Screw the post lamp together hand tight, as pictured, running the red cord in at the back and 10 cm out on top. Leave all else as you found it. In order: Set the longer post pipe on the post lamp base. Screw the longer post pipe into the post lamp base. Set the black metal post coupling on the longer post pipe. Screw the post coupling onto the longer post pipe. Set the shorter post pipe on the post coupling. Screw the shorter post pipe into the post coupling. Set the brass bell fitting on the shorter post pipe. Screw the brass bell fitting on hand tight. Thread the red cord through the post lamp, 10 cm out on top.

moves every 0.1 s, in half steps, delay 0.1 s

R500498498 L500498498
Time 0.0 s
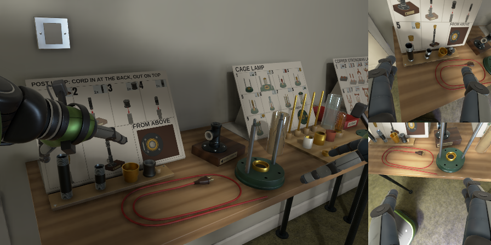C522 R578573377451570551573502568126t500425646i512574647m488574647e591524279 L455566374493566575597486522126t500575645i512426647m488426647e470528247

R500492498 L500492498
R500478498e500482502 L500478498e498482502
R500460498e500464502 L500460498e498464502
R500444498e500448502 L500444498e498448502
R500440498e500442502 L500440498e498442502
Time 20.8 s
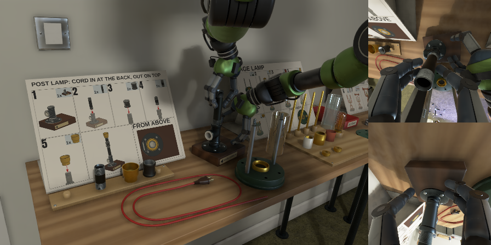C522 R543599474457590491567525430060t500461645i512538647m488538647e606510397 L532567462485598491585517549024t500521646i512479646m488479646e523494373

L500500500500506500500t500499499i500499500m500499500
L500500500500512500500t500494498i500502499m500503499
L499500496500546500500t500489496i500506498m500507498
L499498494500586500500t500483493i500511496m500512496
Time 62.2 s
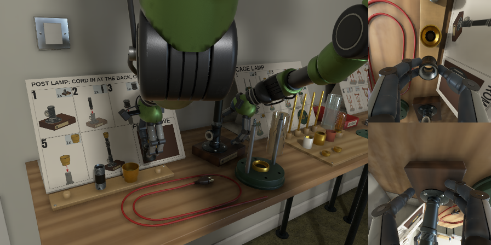C522 R543599474459591490568523430059t500461645i512538646m488538647e594507396 L481589425500600500445500584028t500522644i512477646m488477646e502513328

L587380565500464500500t500480492m500517494
L597384571500460500500t500481493
Ri500514503 L600386575500458500500i500515495
L602388575500458498500
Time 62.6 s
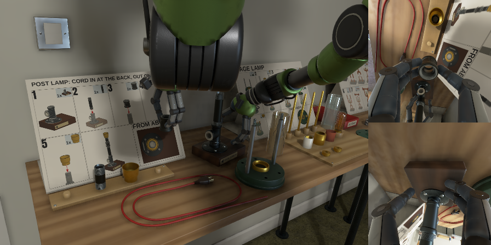C522 R543599474459591490568523430059t500461645i512538646m488538647e594507396 L493570434500600500432499573028t500522644i512477646m488477646e506511335

L602390575500456498500
L604394576498456498500
L609406579498456500500t500482493m500516495
L609440579498460500500
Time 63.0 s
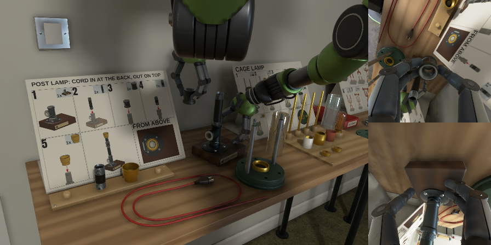C522 R543599474459591490568523430060t500461645i512538647m488538647e594507396 L509553446500600500417500555028t500522644i512477646m488477646e512503351

Ri500514501 L606476578500464500500
L589500565500470500500
L570508549500478500500
L543506532500486500500
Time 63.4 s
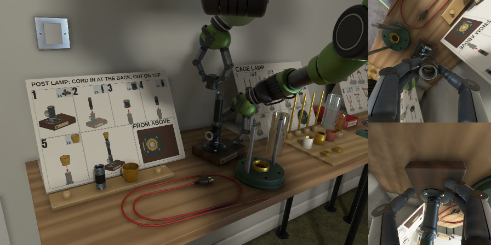C522 R543599474459591490568523430060t500461645i512538647m488538647e594507396 L525547458500600500407500537028t500522644i512477646m488477646e522488368

L526504517500492500500
hold
hold
hold
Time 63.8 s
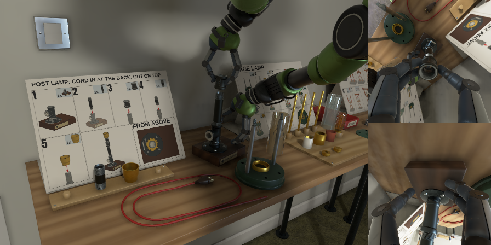C522 R543599474459590490567523430060t500461645i512538647m488538647e594507396 L531548462500600499405500531028t500522644i512477646m488477646e526479375

L500498500502500500500
hold
hold
hold
